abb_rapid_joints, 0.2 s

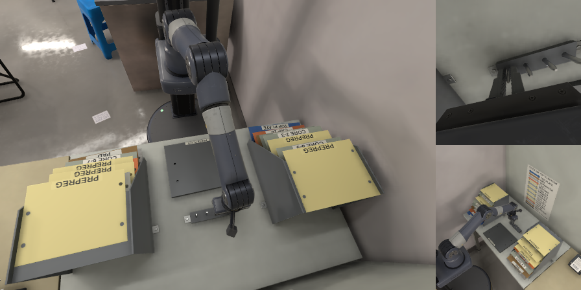R joints -5 74 37 0 69 5, 702 54 38, 0 0 -100, 0 -100 0, 13. Torso joints 524. Base. Camera 812 -68 798, -42 17 -89, 22 97 8
MoveAbsJ [-4.9,73.5,37.5,-0.3,69.0,5.0], vmax, fine, tool0;
g_MoveTo 12.6;
Set_torso [523.8];
Set_base [0.0,0.0,0.0];

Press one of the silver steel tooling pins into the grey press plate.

g_MoveTo 0.4;
Set_base [0.0,-0.1,0.0];
